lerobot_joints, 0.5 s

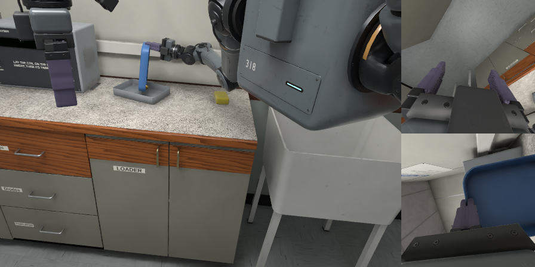R joints -30 28 98 67 -50 23 -66, 70 -906 1109, 76 -64 11, 11 -4 -99, 2. L joints 147 -13 -134 88 -28 56 -159, 456 -82 1239, 0 0 -100, 0 -100 0, 94. Torso joints 660. Base. Camera 454 409 1417, -41 -77 -50, -90 43 6
{"right_j1.pos": -29.7, "right_j2.pos": 28.1, "right_j3.pos": 97.7, "right_j4.pos": 66.5, "right_j5.pos": -49.7, "right_j6.pos": 22.5, "right_j7.pos": -65.5, "right_grip.pos": 2, "left_j1.pos": 147.0, "left_j2.pos": -12.9, "left_j3.pos": -133.8, "left_j4.pos": 88.3, "left_j5.pos": -28.4, "left_j6.pos": 56.3, "left_j7.pos": -158.6, "left_grip.pos": 100, "t1.pos": 660.3, "forward.pos": 0.0, "left.pos": 0.0, "turn_left.pos": 0.0}

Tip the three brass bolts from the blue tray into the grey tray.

{"right_j1.pos": -29.6, "right_j2.pos": 27.1, "right_j3.pos": 99.1, "right_j4.pos": 57.5, "right_j5.pos": -50.6, "right_j6.pos": 38.6, "right_j7.pos": -68.0, "right_grip.pos": 0, "left_j1.pos": 146.9, "left_j2.pos": -12.9, "left_j3.pos": -133.8, "left_j4.pos": 88.3, "left_j5.pos": -28.4, "left_j6.pos": 56.3, "left_j7.pos": -158.6, "left_grip.pos": 100, "t1.pos": 660.3, "forward.pos": -0.1, "left.pos": -0.1, "turn_left.pos": 0.0}
